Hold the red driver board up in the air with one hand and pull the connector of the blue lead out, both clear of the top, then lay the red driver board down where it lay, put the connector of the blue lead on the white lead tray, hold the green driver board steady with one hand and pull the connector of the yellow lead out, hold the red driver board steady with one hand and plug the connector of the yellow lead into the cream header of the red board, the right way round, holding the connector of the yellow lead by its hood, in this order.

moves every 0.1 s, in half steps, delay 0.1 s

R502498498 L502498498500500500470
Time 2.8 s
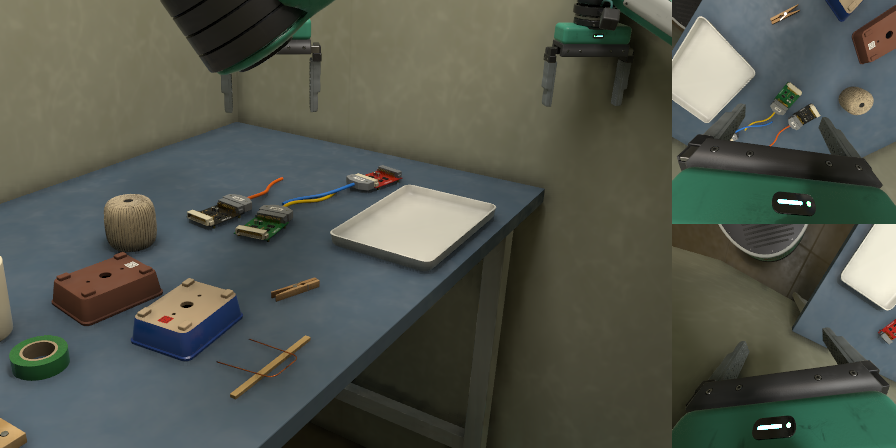C524 R607581551501600500400501492110e669560490 L479573505500600500400500490110e480523412

L509502507500504500500
L517510520498508500500
L534524544496516500500
L551538568494526501500
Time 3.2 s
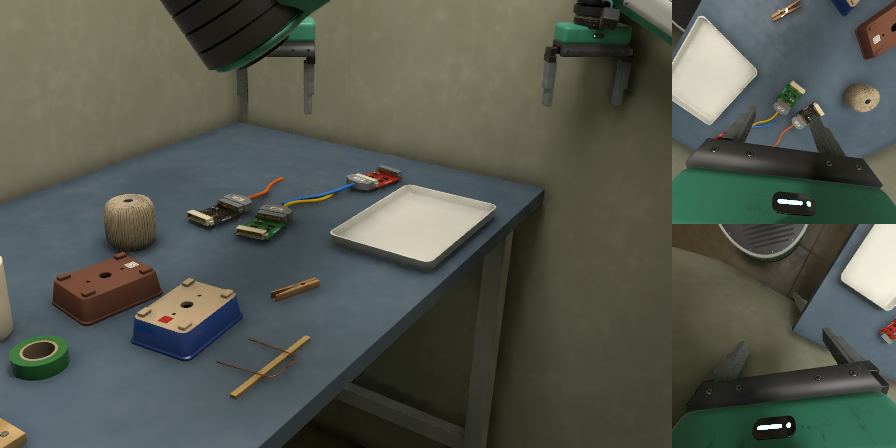C524 R607580550501600500400501492110e669560490 L483576510500600498400500497080e479524418

L560546583492532501500e509538608
R504498500 L563550591490534501500e528554615
L568552593492534501500
L568550595492536501500
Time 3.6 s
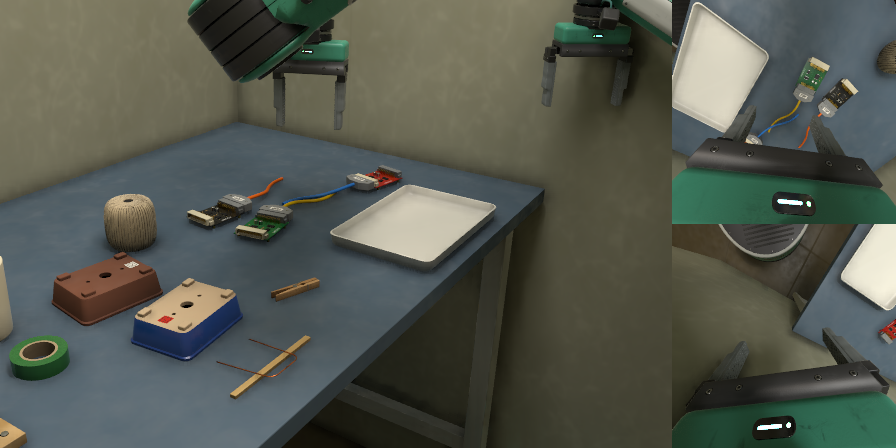C524 R607581551501600500400501492110e669560490 L494586527498600491402500518080e481531436

L568550593492536503500
L566552595493534505500
L566552595493534505500
L566552595495536505500
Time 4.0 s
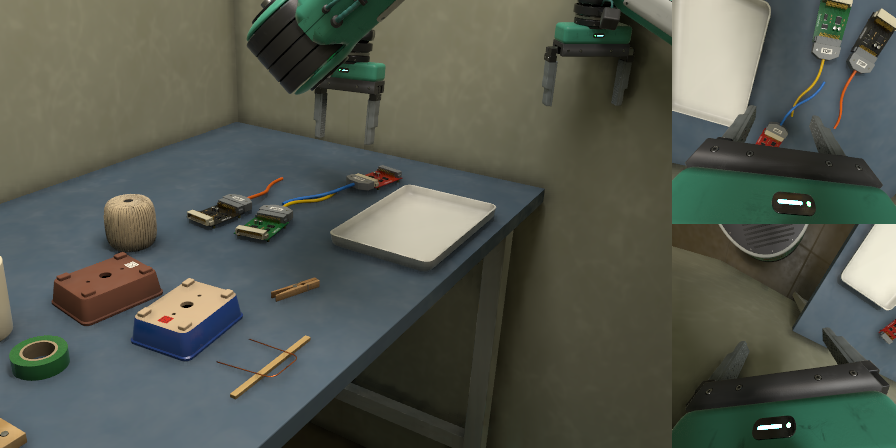C524 R607580551501600500400501492110e669560490 L508598548493599485410500543080e493540461

L566550593495534505500
L563548589495532505500
L551540572497528504500
L537528552498520504500
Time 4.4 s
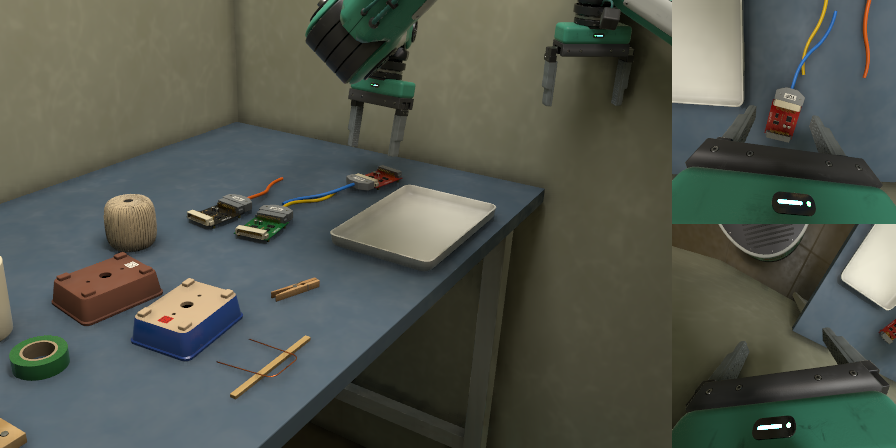C524 R607581551501600500400501492110e669560490 L522610570485597482425501566080e512542489

L521514526500510502500
L509504507
hold
hold
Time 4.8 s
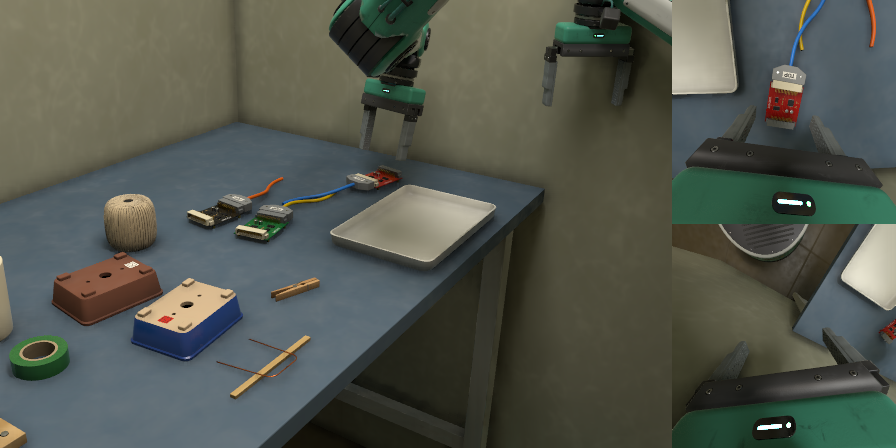C524 R607580551501600500400501492110e669560490 L525612573483597483428500570080e516541493

hold
R502500500 L504498500
L504502500500500500494
R502498498 L504514498
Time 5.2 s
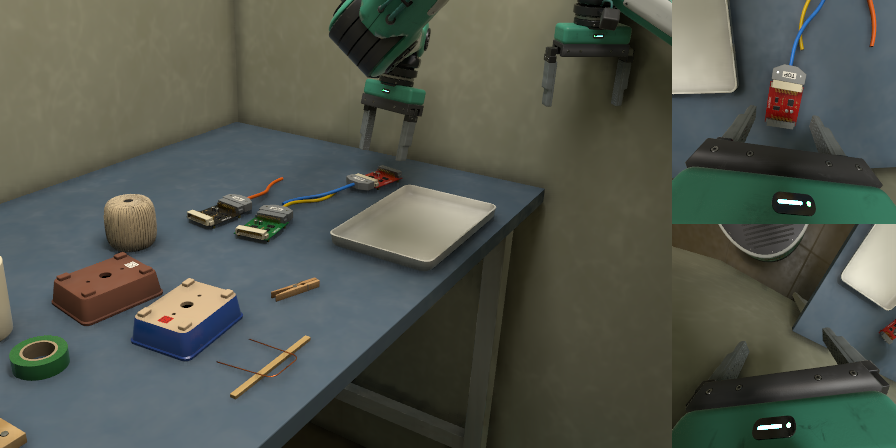C524 R607581551501600500400501492110e669560490 L525612574483597483428500570080e516541492

L504530498
L504544498
L504548500
L502536500
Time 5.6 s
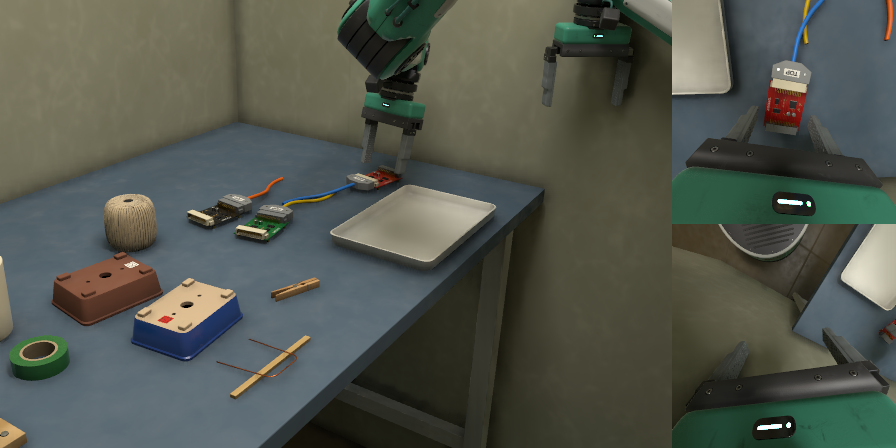C524 R607581551501600500400501492110e669560490 L525621574484597482428500570074e520543494

L502518500
L500504498
hold
hold
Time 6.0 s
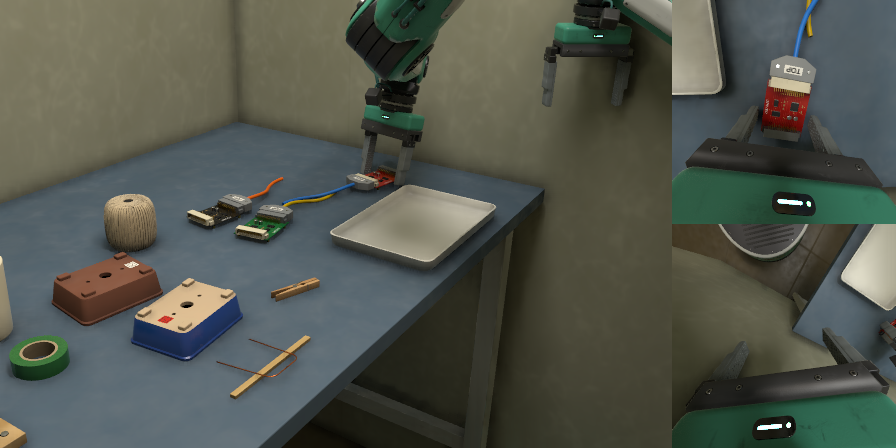C524 R607581551501600500400501492110e669560490 L525624574484597483428500570074e522543495

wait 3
L503496496
L503494496
hold
hold
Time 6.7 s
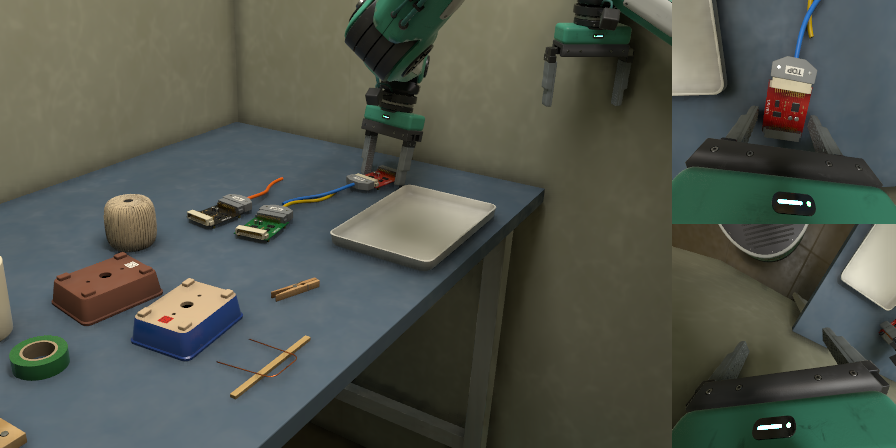C524 R607581551501600500400501492110e669560490 L525624573484597483428500570074e521543494

L502498498500500502460
L502498498500500502460
L504496498500500500460
L502496498500500500490
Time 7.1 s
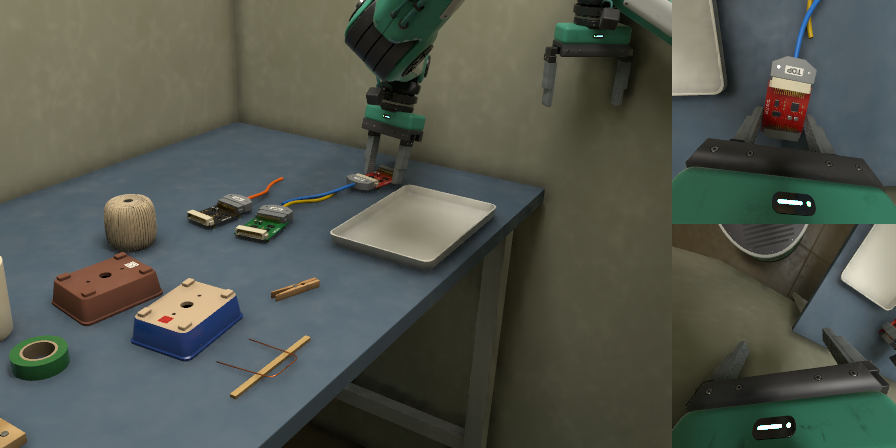C524 R607581551501600500400501492110e669560490 L525624573483597483428500570059e521543494

L502498498500500500490
L502498498500500500490
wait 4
R500498498502498500464 L502482498
R491500495504496502500 L502466498
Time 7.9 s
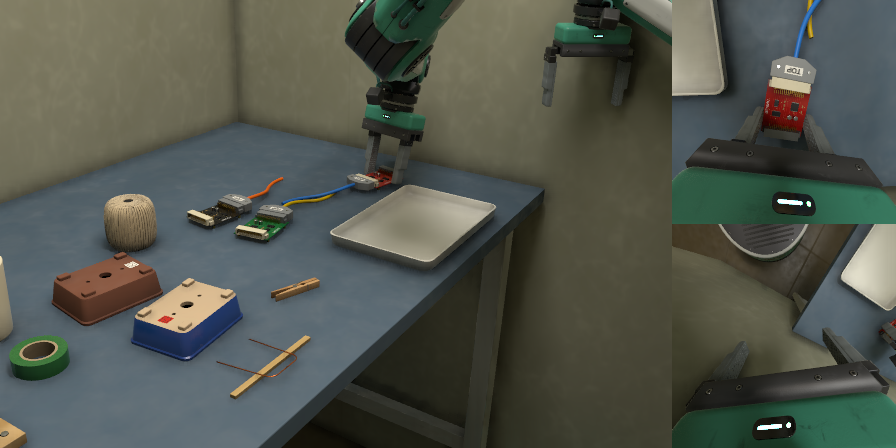C524 R607581551501600500400501492110e669560490 L525624573483597483428500570059e521543494

R471508489510488503500 L502442498500498500500
R444514483517476504500 L503426494500492500500
R415520476525464507500 L506430483500476500500
R393526469531456510500 L511448471498456500500
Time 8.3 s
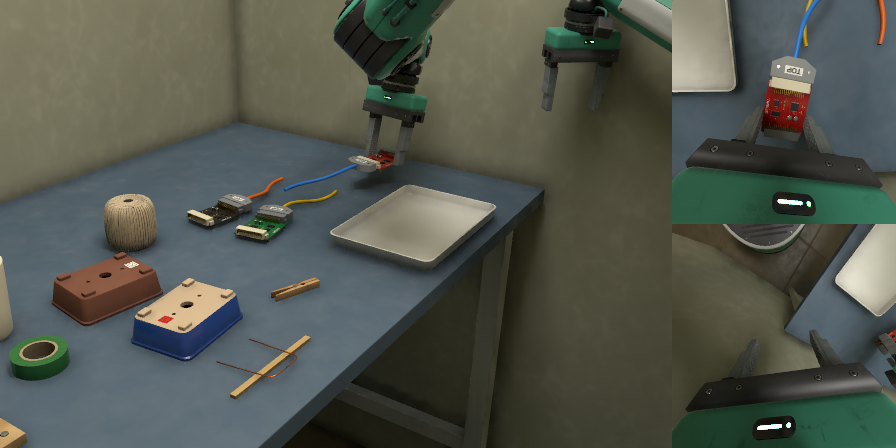C524 R600583549499600507402500482074e668561489 L526613573484597483426499568059e517542492

R385530466532452514500 L515470460498434500500
R381528464532450516500 L517484456498418500500
R377526463531450520500e494490519 L520492451498412500500
R381526464527452523500e497486529 L520494451498412500500
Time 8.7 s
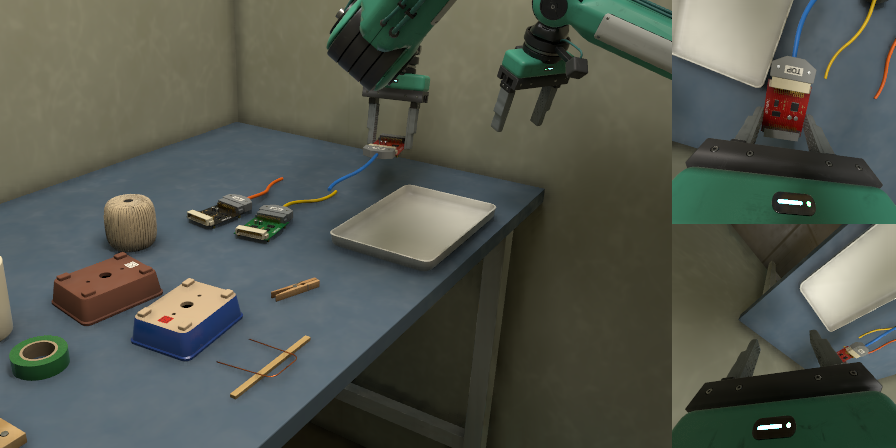C524 R575589543485595527414501449074e664561486 L528606566493597477404500528059e516545486

R402524470523460521500e494490517 L520494451498410500500
R422516471517468520500e494490517 L521492453498410500500
R453508481510480513500e499488524 L519492453500414500500
R483504492503490506500e503490522 L517494460500422500500
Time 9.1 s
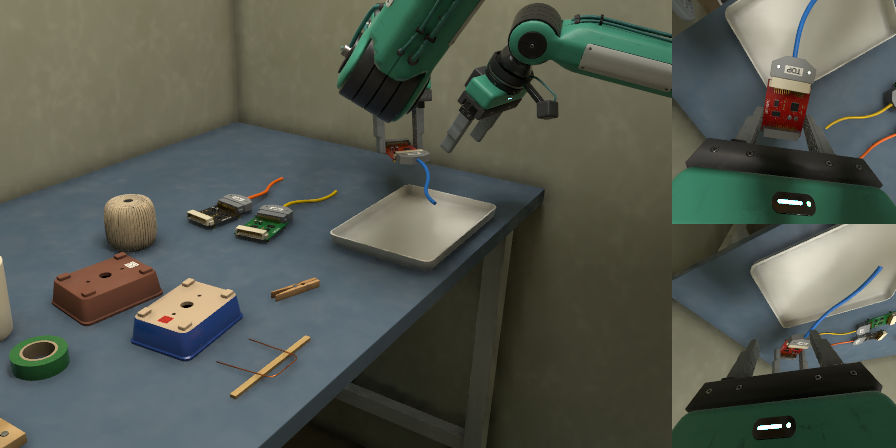C524 R551594536461585535434501425074e663558492 L533604554511597478411500454059e520555471

R498500496500496504500e504494514 L513496470498440498500
L508496481498460500500
R502498500 L507496489500482500500
L503498496500496500500
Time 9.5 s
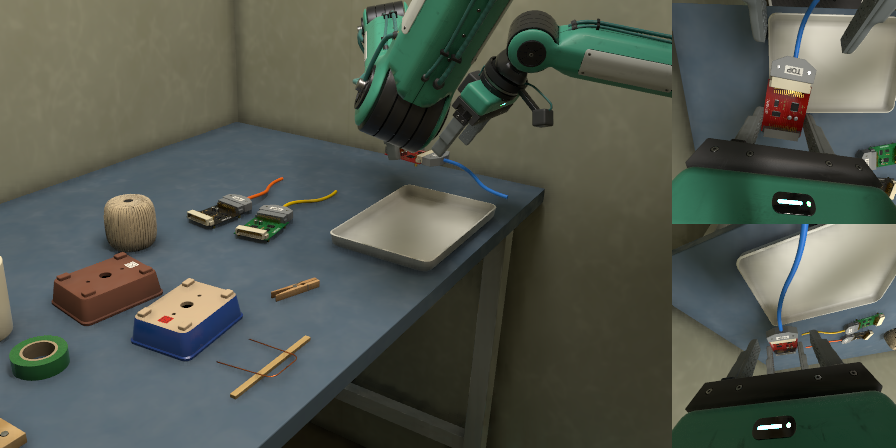C524 R550595536458584535436500423074e664557494 L534604549519597483434500425059e524559465

hold
hold
L502496498500500500500
hold
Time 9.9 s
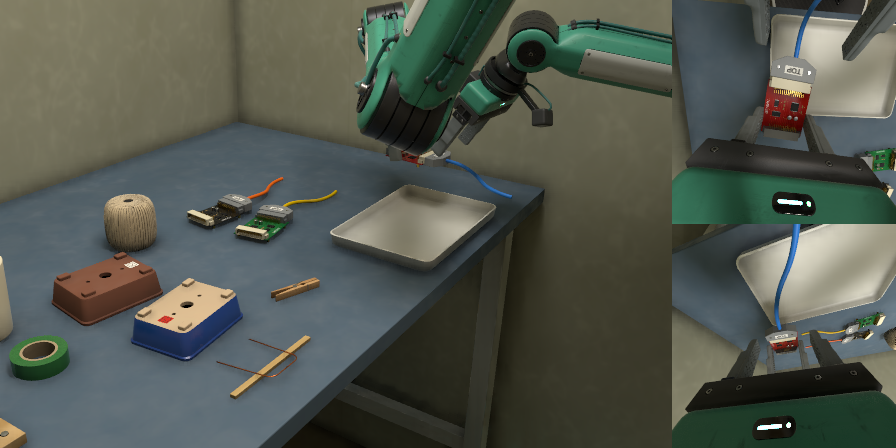C524 R550595536458584535436500423074e664557494 L535604549519597484436500423059e524559464

R504496498
R503496496
hold
R504498498
hold
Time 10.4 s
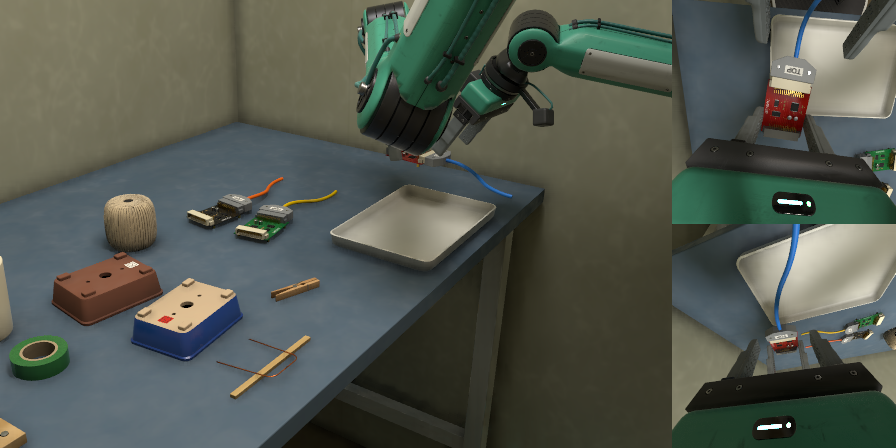C524 R550594536458584535436500423074e664557493 L535604549519597484436500423059e524559464

hold
R498502502
R497510506500502498500
R493518513
R490526517502502498500
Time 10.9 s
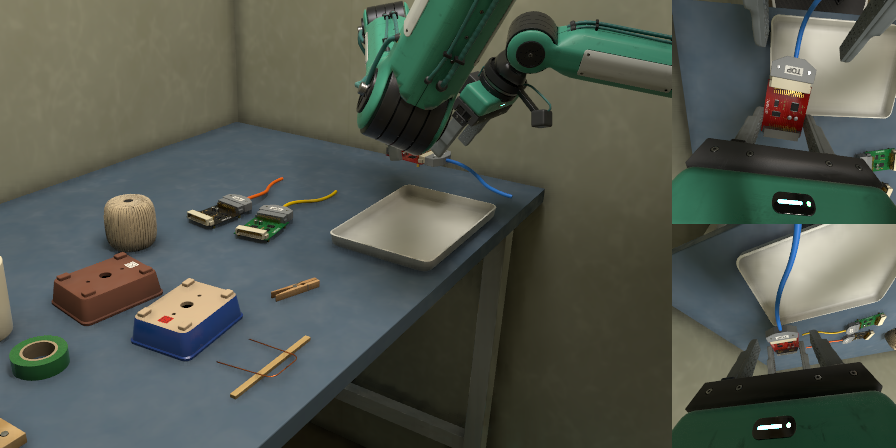C524 R550596536459584535436500424074e663557494 L535604549519597484436500423059e524559464

R490526515e481490512
R491522511500500498500e486486520
R497514506e492486521
R498508502e496488517
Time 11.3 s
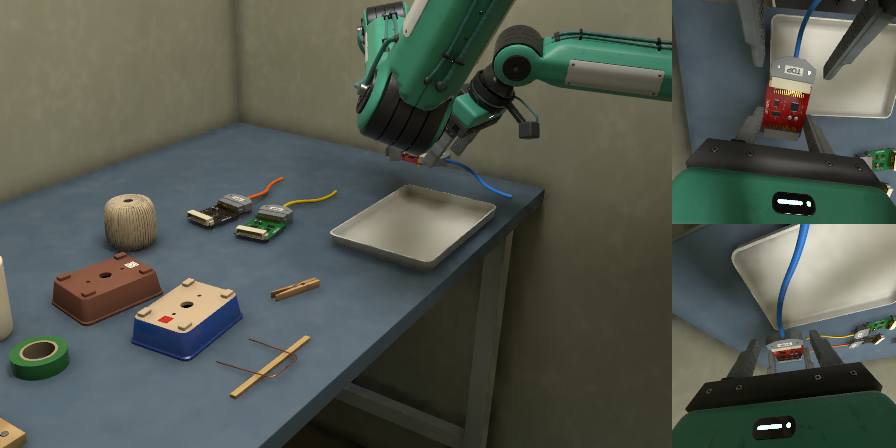C524 R547601540460585536435502424074e660555496 L535604549519597484436500423059e524560464

Re499494510
hold
hold
hold
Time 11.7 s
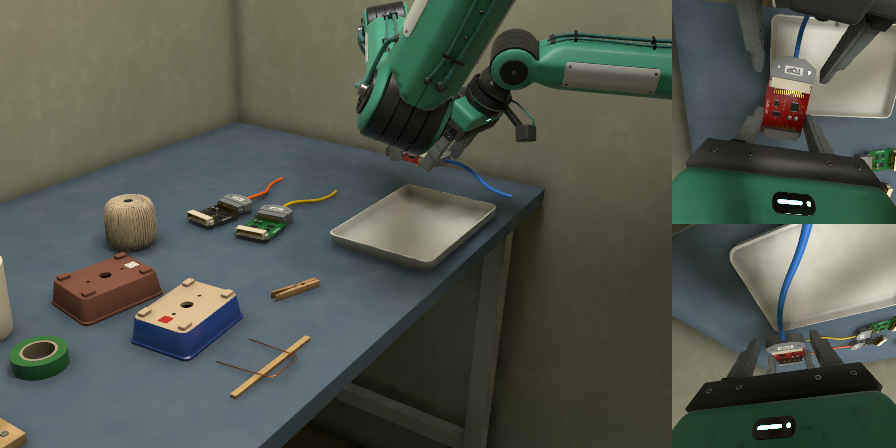C524 R547602541460585535435501424074e660554498 L535604549519597484436500423059e524560464

R502498498500500500460
R502498498500500500460
R502498498500500500460
R504498500500500500460
R504498500500500500490
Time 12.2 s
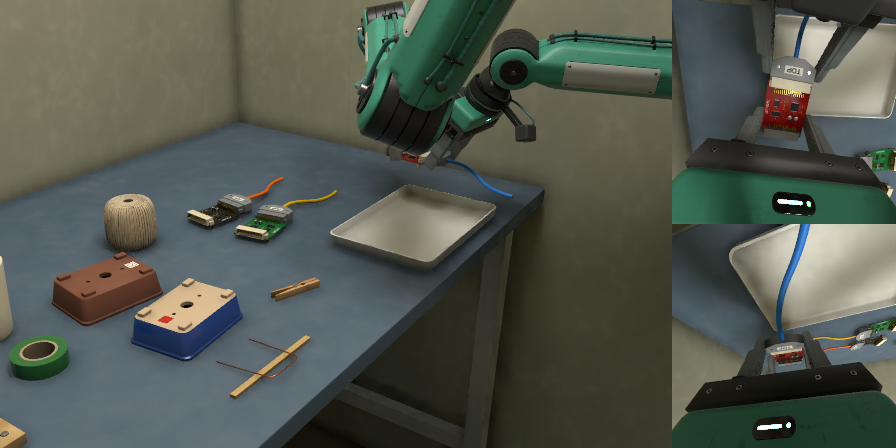C524 R547602540461585535435501424054e659554498 L535604549519597484436500423059e524560464

R502498500500500500490
R502498500500500500490
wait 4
R507500493 L500496500502500502500
R513500488498498498500 L496494502502500504500
R516500484496492498500 L493494505
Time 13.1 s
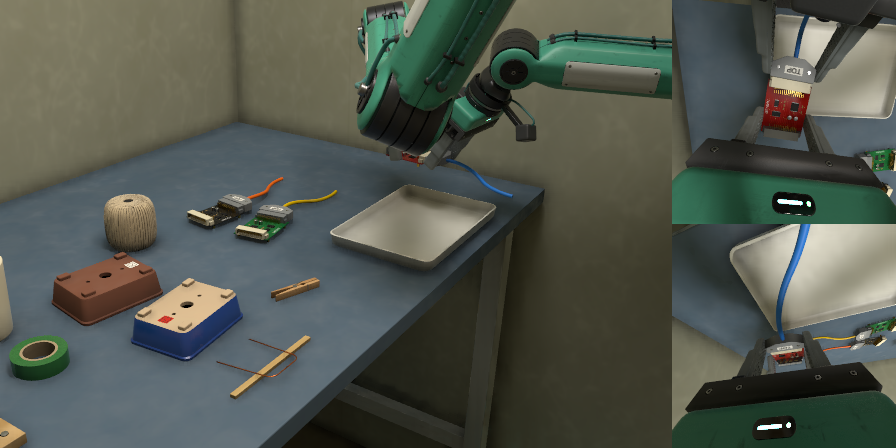C524 R547602540460585535435501424054e660554498 L535604549519597484436500423059e524560464

R518502484496488497500 L489494507505500505500
R518502482498504496500
R514500480498520496500
R514500482498504496500
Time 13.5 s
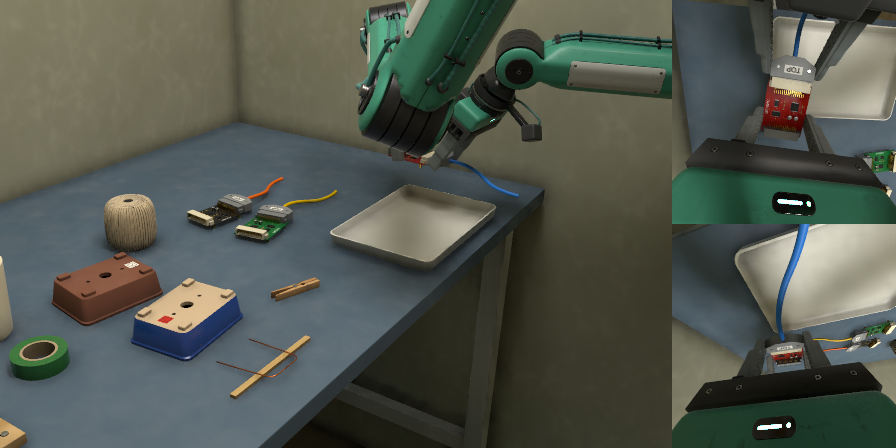C524 R548603540460585535435501424054e660555496 L536604548519597483436499423059e524560464

R516500486496484497500
R518500486496496497500
R516500484498518496500
R514500482498512496500
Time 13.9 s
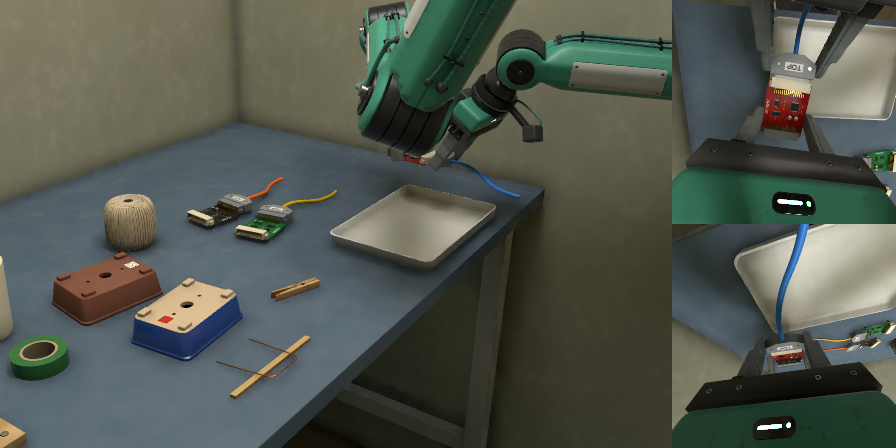C524 R549603539459585534436500423054e662555497 L535604548519597484436499423059e524560464

R505494491500494498500
R504498498500490500500
hold
hold
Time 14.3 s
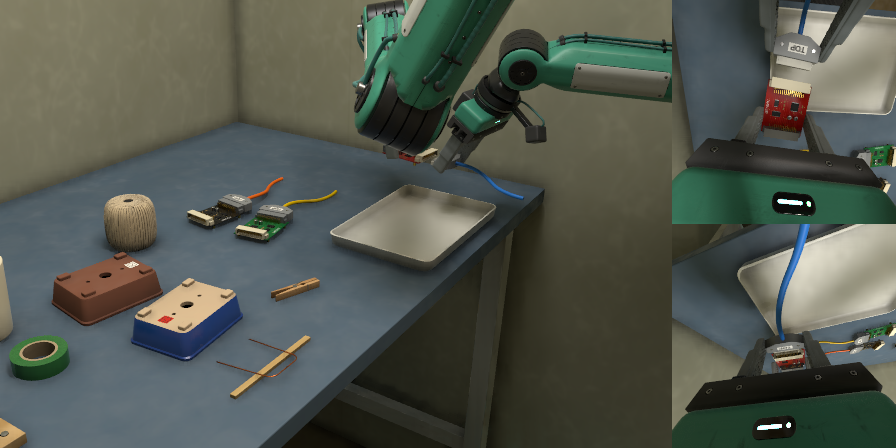C524 R550603537462586534435501424054e663556496 L533603550517598486436500423059e523559464

hold
L500498502500512500500
L497500510500526500500
L495504523500548500500
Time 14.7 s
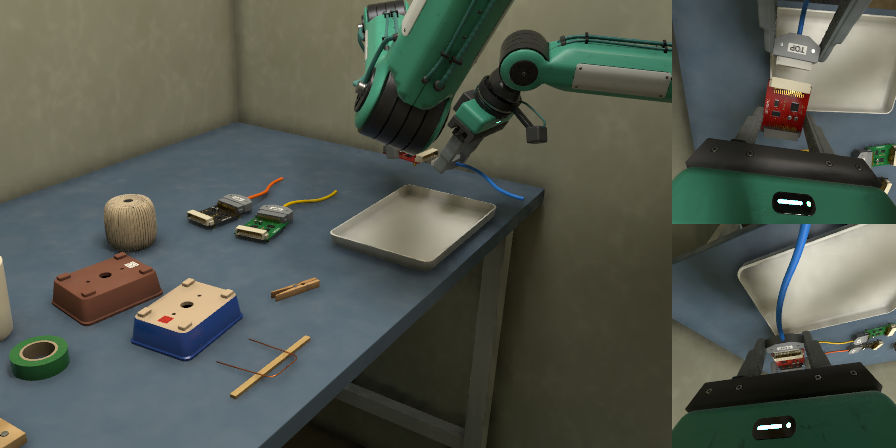C524 R550603537461586534435501424054e663556496 L533604550516598485434500425059e523559465

L494506531500566500500
L488506536500578500500
L486506538500584500500
L487506540498584500500
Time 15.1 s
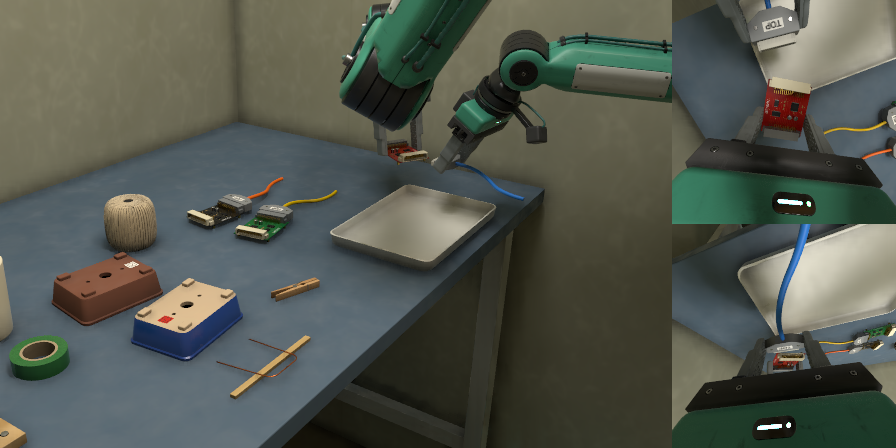C524 R550603537461586534435501424054e663556496 L531606558506597478405500470059e517551478

L489506542500584500500
L489506544500586500500
L487508542500584502500
L488514538500576502500
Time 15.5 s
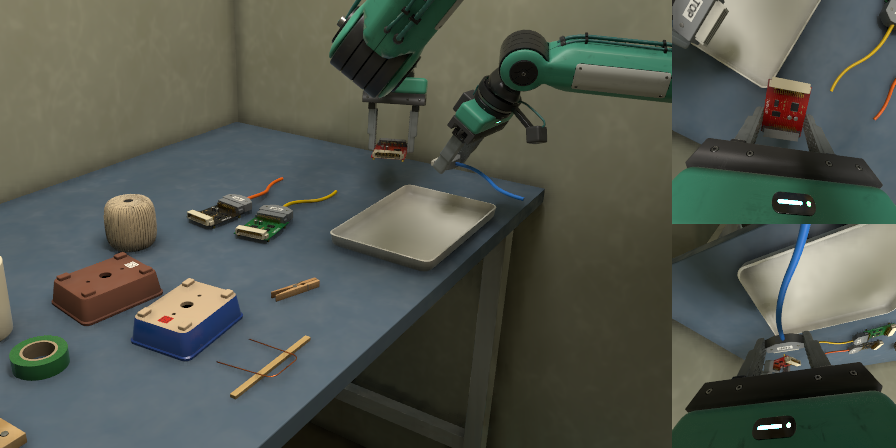C524 R550603537461586534435501424054e663556496 L528607566494597477403500526059e516545487

L492526531500564500500
L496542521502540500500
L499554510502520500500
L502552502
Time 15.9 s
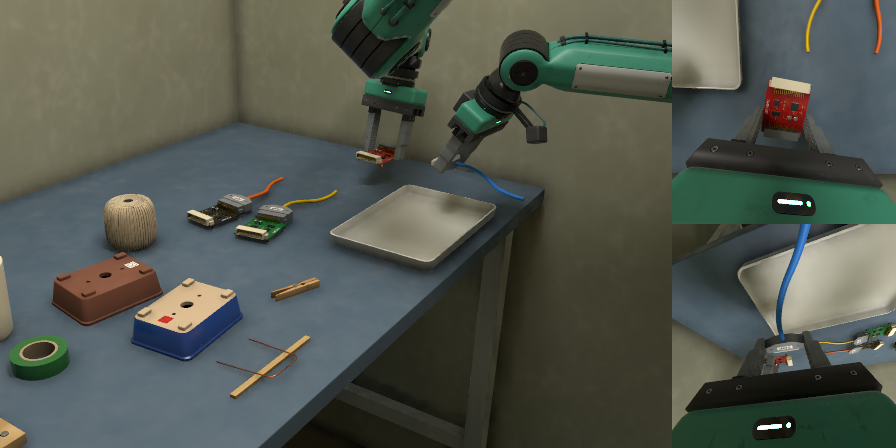C524 R550603537461586534435501424054e663556496 L526616573483597482426500567059e519542493

L502540498500502502500
L502522498
L502508500
L502500498
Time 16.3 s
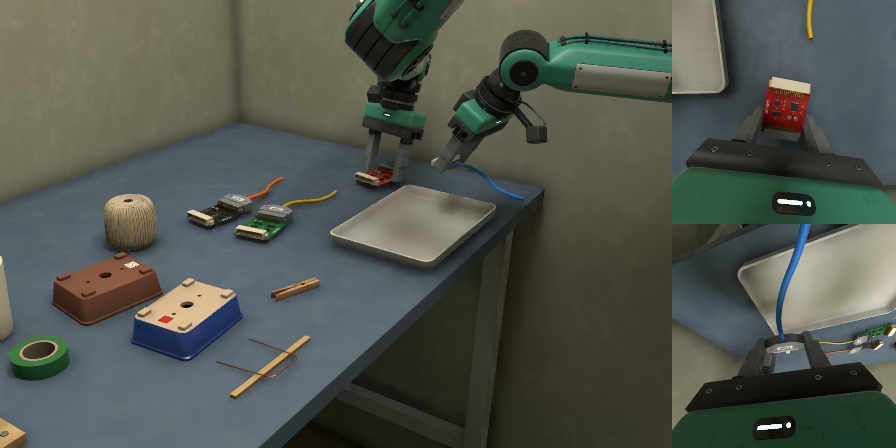C524 R550603537461586534435501424054e663556496 L525624574482597483428499569059e522543495

hold
hold
hold
L502498498500500500515
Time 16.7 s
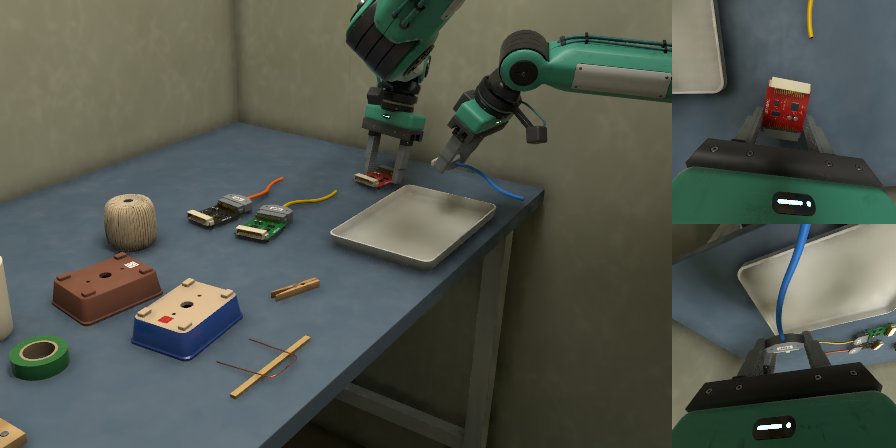C524 R550603537461586534435501424054e663556496 L525624574483597483428499569059e522543494

hold
hold
hold
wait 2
L502482500502500500492
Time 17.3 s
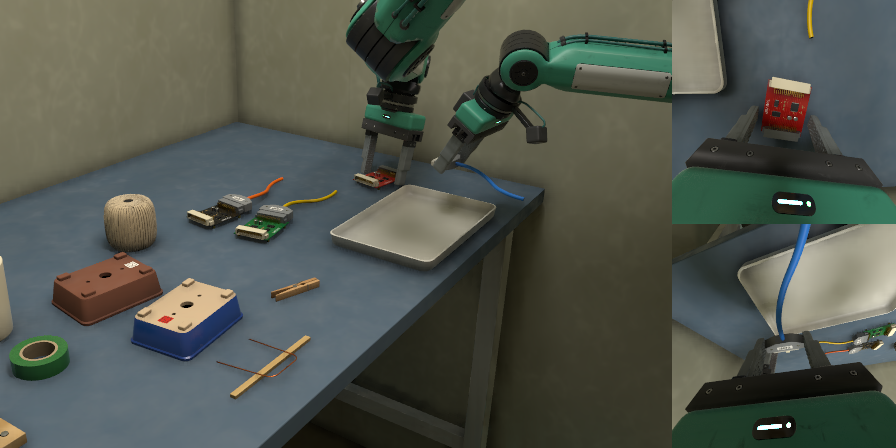C524 R550603537461586534435501424054e663556496 L525624574483597483428499569074e522543494

L504464498502502500500
L505444491502510498500
L510434483505522493500
L518438470512544484500
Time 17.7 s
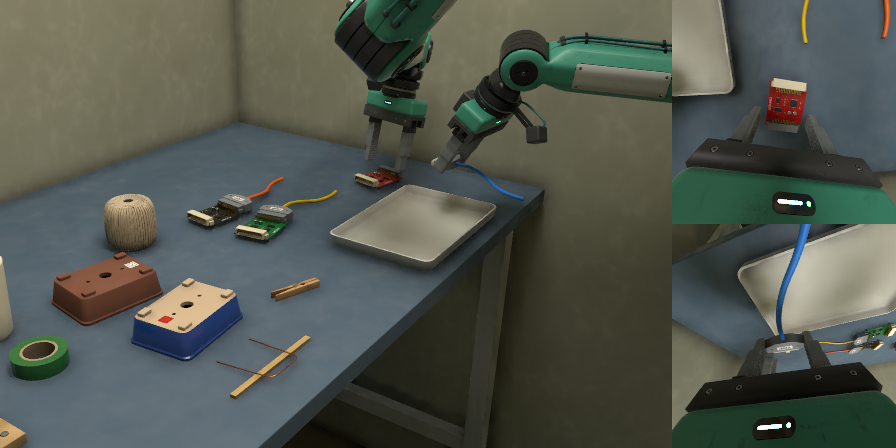C524 R550603537461586534435501424054e663556496 L526614573484598487433499575066e515543490

L529450454515566474500
L535460441514582466500
L540464435510590463500
L544466432503594461500
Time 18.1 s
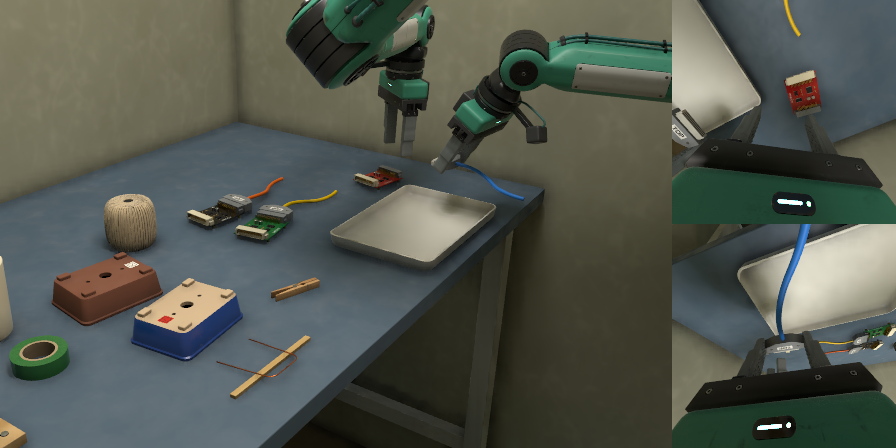C524 R550603537461586534435501424054e663556496 L532605563500600500476500597066e503542477

L544466430497592460500
L541466426491590461500
L536468431487582463500
L526474445487564473500
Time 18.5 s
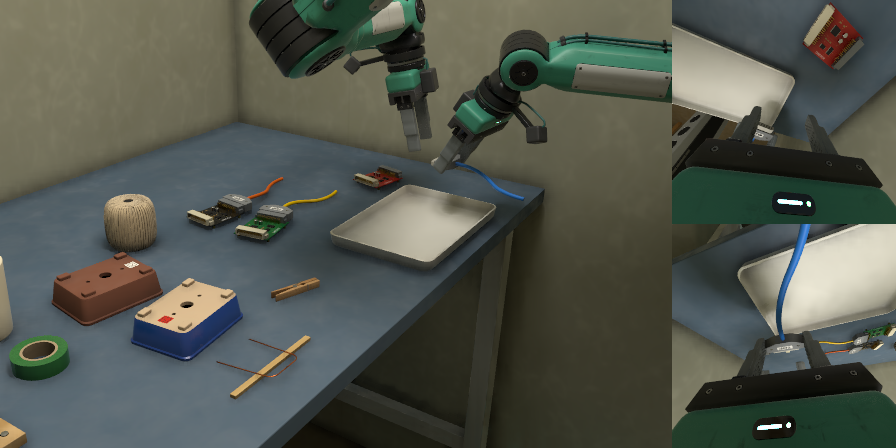C524 R550603537461586534435501424054e663556496 L541597546527595485549500587066e492536468

L516482464490542483500
L510490481493522491500
hold
L502498498500500500500
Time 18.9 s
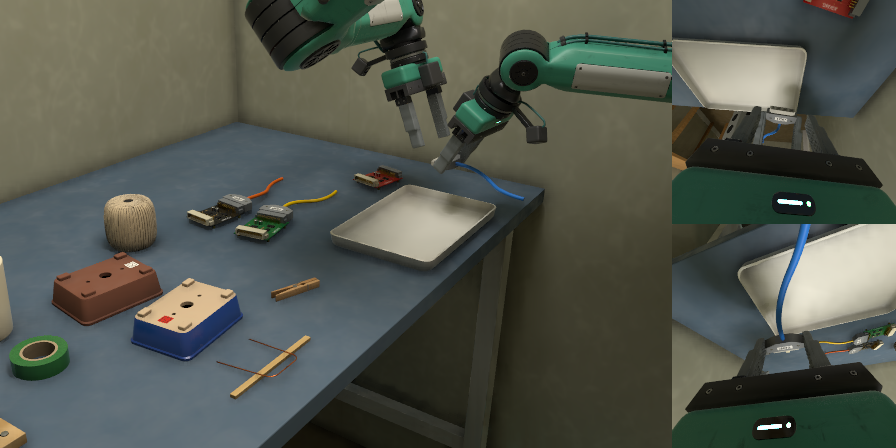C524 R550603537461586534435501424054e663556496 L543595542530592474565500576066e492535470

hold
L502500498
L503506496
L505512495
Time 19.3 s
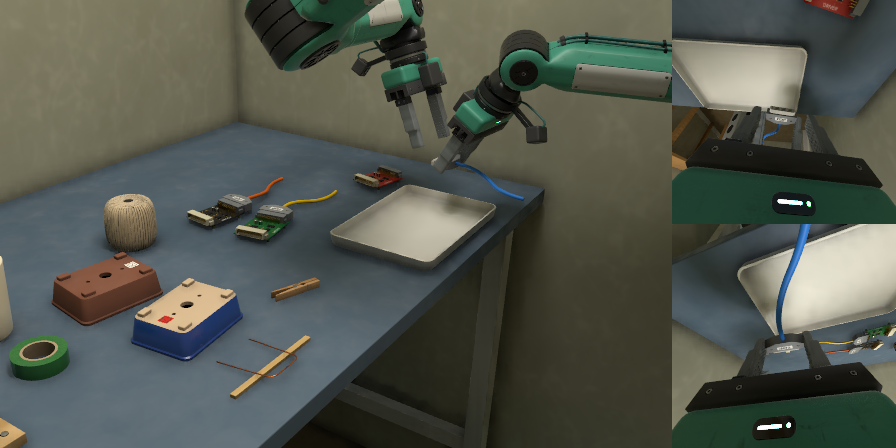C524 R550603537461586534435501424054e663556496 L543596542530592475565500576066e492535469

L509520493498500498500
L511526491
L511528491
L509522493
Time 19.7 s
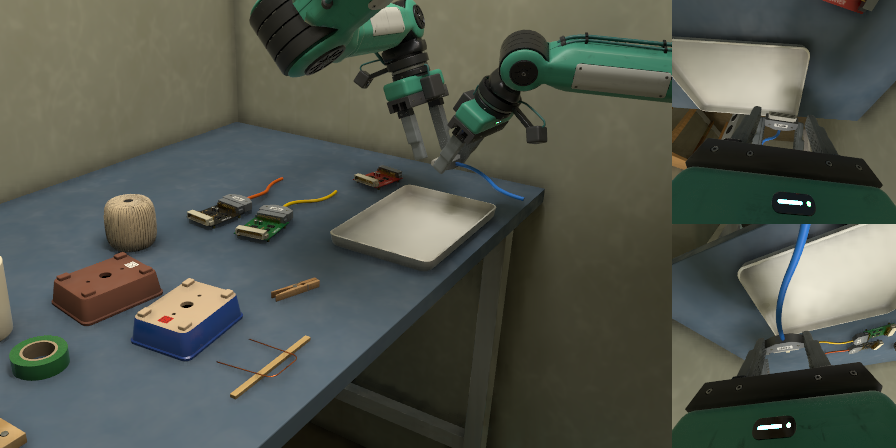C524 R550603537461586534435501424054e663556496 L545601540531591474565500576066e493537469

L507514493
L505508495
hold
hold
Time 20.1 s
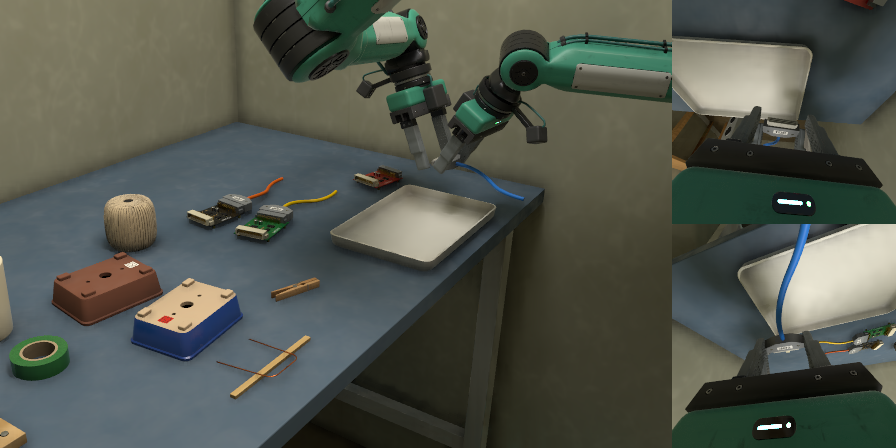C524 R550603537461586534435501424054e663556496 L546604540531591474565500576066e494538468

hold
L502498498500500500460
L502498498500500500460
L502498498500500500460
L502498500500500500490
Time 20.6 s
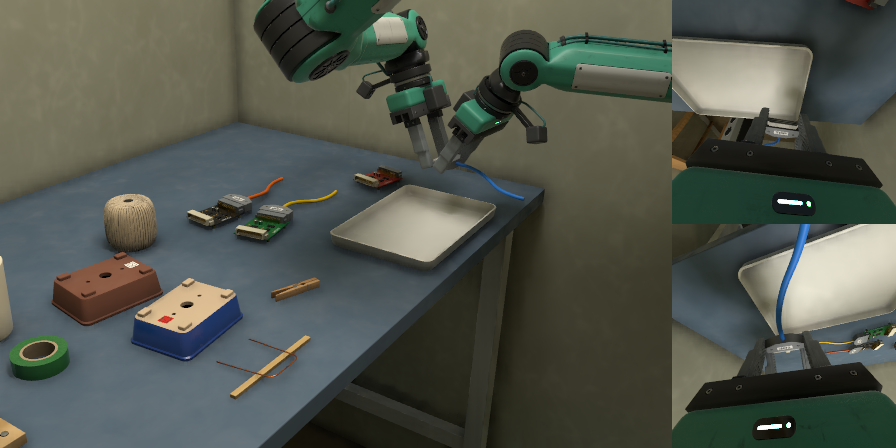C524 R550603537462586534435501424054e663556496 L546604539531591474565500576043e494538468

L502498500500500500490
L502498498500500500490
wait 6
R502496498500500500520
hold
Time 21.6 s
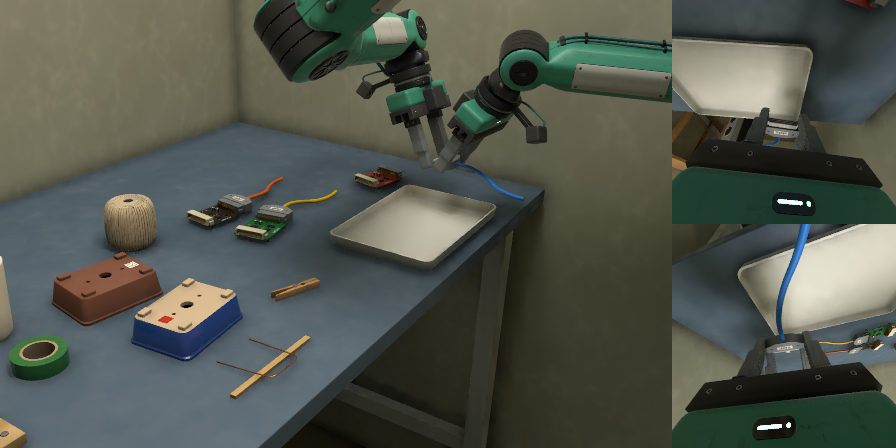C524 R550603537462586534435501424054e663556496 L546604539531591474565500576043e494538468

hold
hold
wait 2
R507488493
R513474488 L502496498500498500500
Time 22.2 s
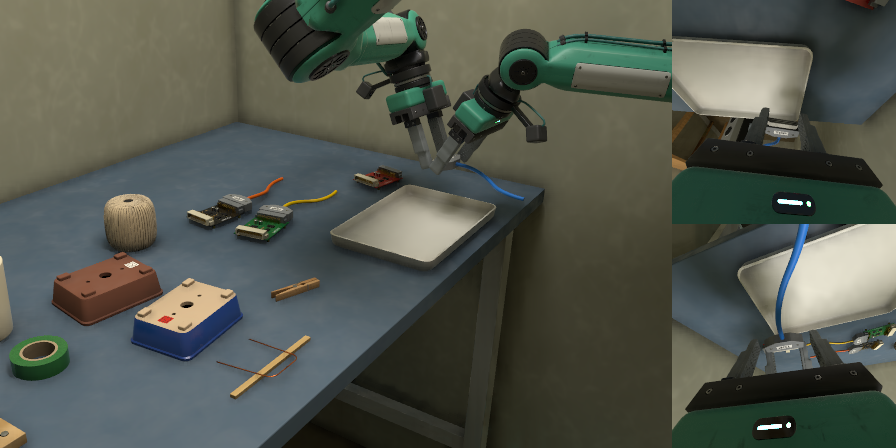C524 R550603537462586534435501424074e663556496 L546604539531591474565500576043e494538468

R518460484e517498510 L499498492500490502500
R522454481 L494500481502480502500
R516464484 L483504460502458502500
R511480491 L473506441502434504500
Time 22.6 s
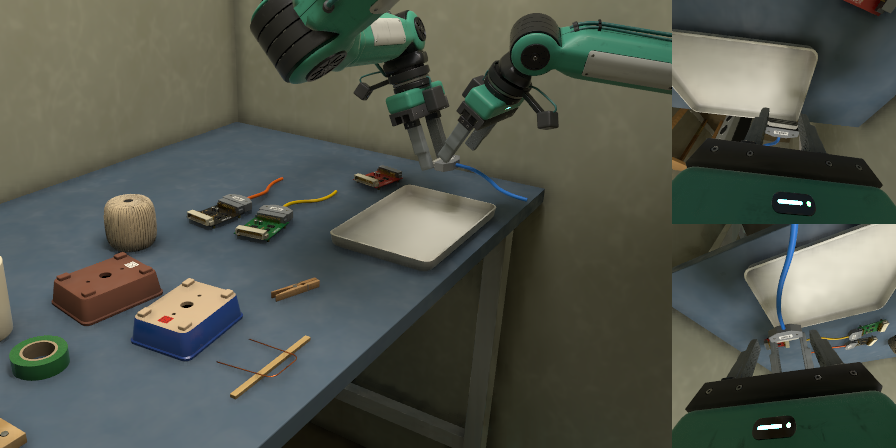C524 R554595535462586534435501424074e666556498 L545604538532592477559500581043e493538465

L465508430503418506500
L462510422501410508500
R502498498 L460510420499408508500
L460510422499408506500
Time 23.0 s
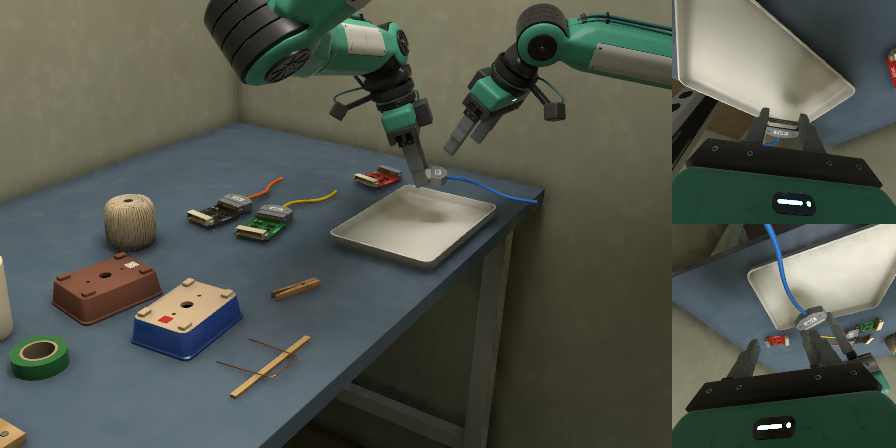C524 R555593533462586534435501424074e667556498 L537607524535593498505500600043e483532441

L461510424497412506500
L463508430497420506500e493466412
L471506447497440504500e502480433
L482504464498462502500e505490457
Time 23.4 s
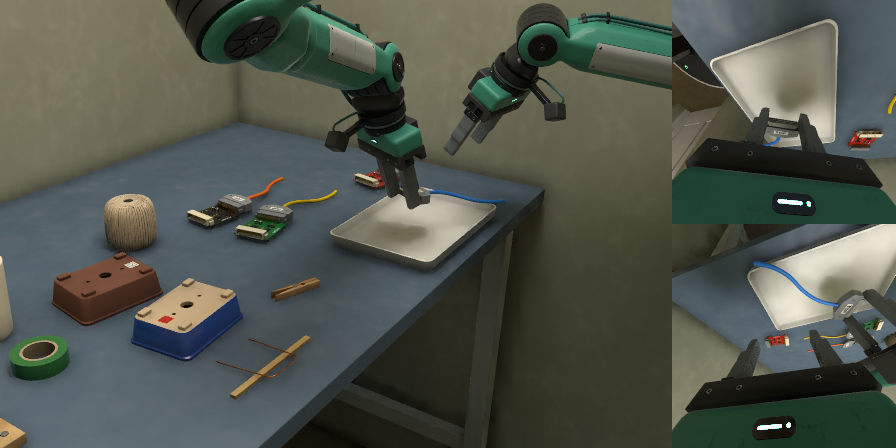C524 R555593533462586534435501424074e667556498 L528609508525595518443500582043e478522420

L492502483498482502500
hold
R502498500
hold
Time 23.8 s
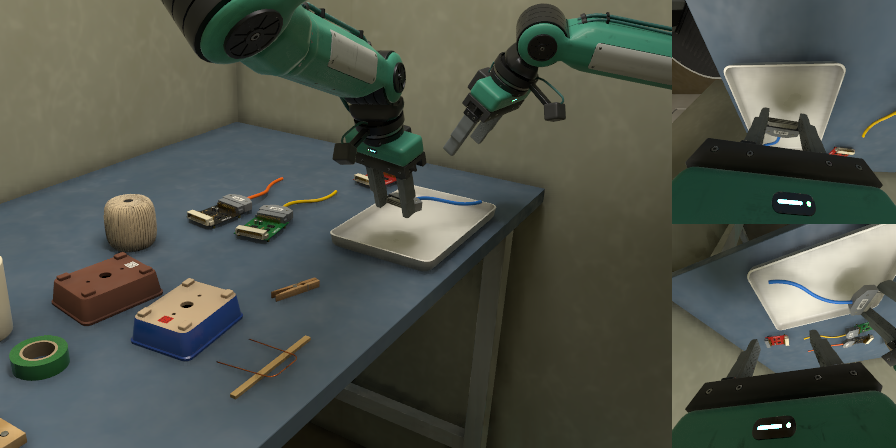C524 R555593534462586534435501424074e667556498 L526610503520596521429500571043e479521414

L502498498
L502506498
L502518498
L500534498
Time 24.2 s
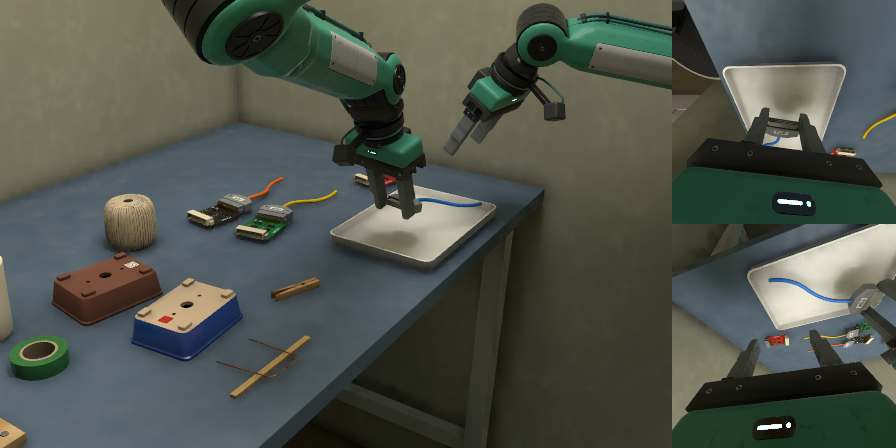C524 R555593534462586534435501424074e667556498 L526611503521596521430500571043e479521414

L498546498
L500544498502498500500
L500534498
L502522496
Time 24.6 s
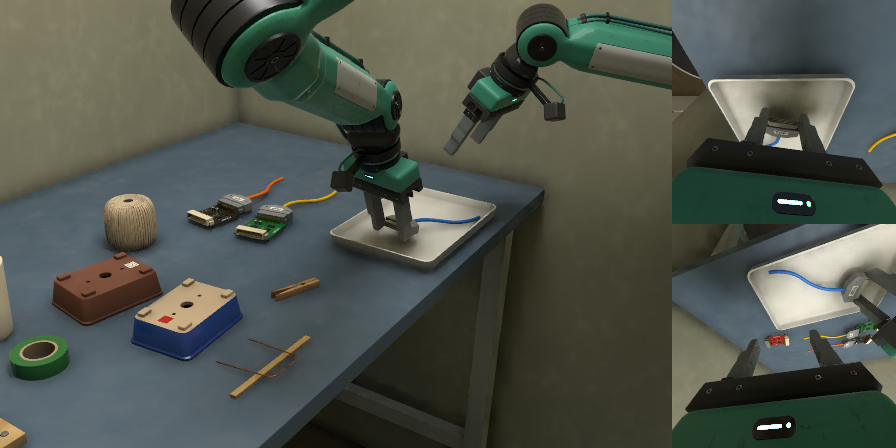C524 R555593534462586534435501424074e667556498 L525621503521596521429500570043e482527414

L500510498
hold
hold
hold
L502498498500500500527
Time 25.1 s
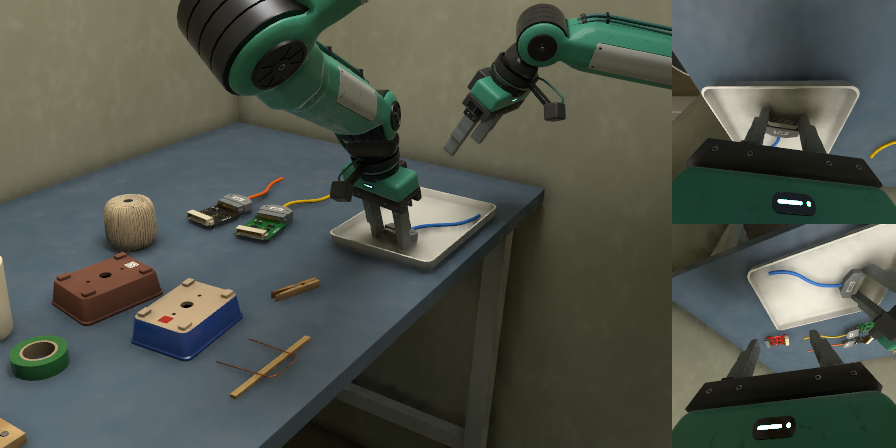C524 R555593534462586534435501424074e667556498 L525623503521595521429500570043e483528414

hold
hold
hold
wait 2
L502482498500500500510
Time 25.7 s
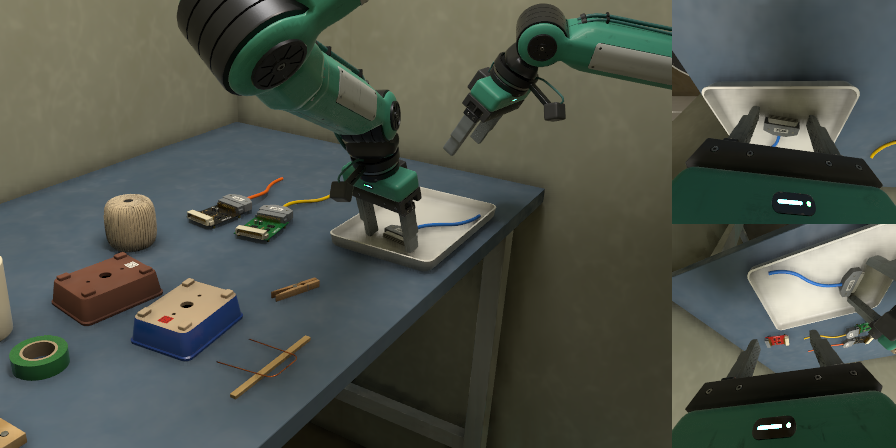C524 R555593534462586534435501424074e667556498 L525623503521595521429500570070e483528414

L500464498
L484448502498496502500
L463444507497492504500
L425460513495484505500
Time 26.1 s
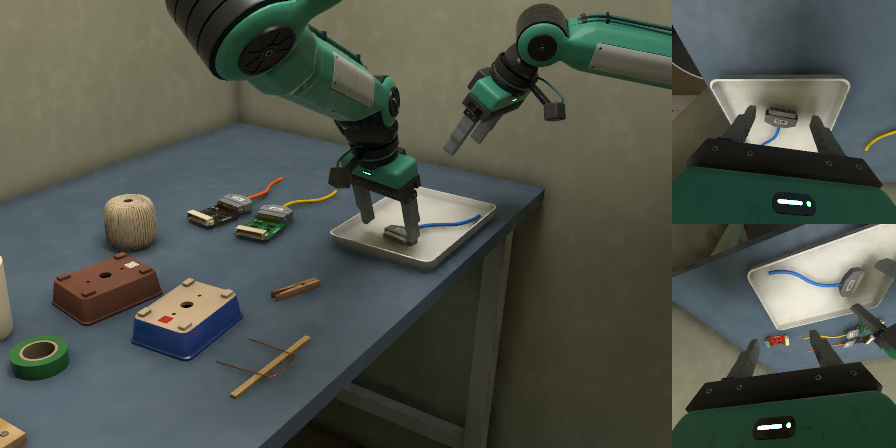C524 R555593534462586534435501424074e667556498 L522615503519596521428499569080e478521414

L394482519493476505500e477466511
L376496523491472507500
L368500524491472507500
L370500524491472507500
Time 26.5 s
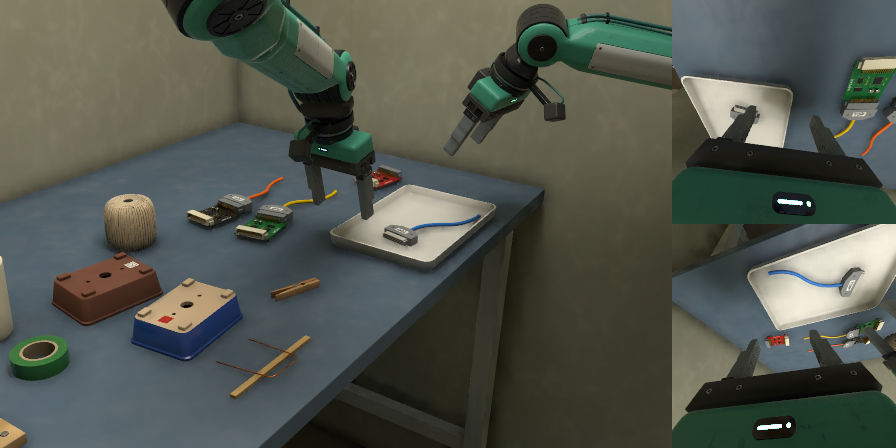C524 R555593534462586534435501424074e667556498 L499612508512598518416500555080e474515417

L380500521491474505500
L411498513493480505500
L444498507495488505500
L474498503498494502500
